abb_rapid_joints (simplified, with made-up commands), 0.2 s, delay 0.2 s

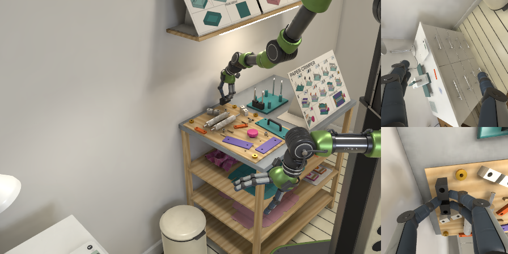R joints 70 27 44 30 -36 149, 333 -740 73, 14 9 -99, -59 81 -1, 12, tips 0 -14 144, 12 14 146, -12 15 146. L joints -5 -26 121 0 -85 0, 417 191 197, 76 -7 -65, -64 6 -76, 126, tips 0 75 145, 12 -74 147, -12 -74 147. Torso joints 837. Base. Camera 657 1027 996, -6 -85 -52, -99 10 -6
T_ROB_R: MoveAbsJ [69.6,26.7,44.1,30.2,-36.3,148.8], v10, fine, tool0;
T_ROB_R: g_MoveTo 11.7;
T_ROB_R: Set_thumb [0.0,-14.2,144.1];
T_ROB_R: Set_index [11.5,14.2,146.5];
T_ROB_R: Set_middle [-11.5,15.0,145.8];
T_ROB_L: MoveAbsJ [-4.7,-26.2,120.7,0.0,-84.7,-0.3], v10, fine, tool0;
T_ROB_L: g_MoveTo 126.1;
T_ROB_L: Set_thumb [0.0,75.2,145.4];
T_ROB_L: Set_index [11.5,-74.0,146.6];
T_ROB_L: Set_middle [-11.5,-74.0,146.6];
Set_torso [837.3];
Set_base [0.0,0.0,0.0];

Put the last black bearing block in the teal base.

T_ROB_R: MoveAbsJ [73.3,27.2,47.3,39.9,-51.2,124.3], v200, fine, tool0;
T_ROB_R: g_MoveTo 0.0;
T_ROB_R: Set_thumb [0.0,5.4,134.7];
T_ROB_R: Set_index [11.5,-4.5,138.7];
T_ROB_R: Set_middle [-11.5,-0.5,139.5];
T_ROB_L: Set_index [11.5,-74.1,146.5];
T_ROB_L: Set_middle [-11.5,-74.1,146.5];
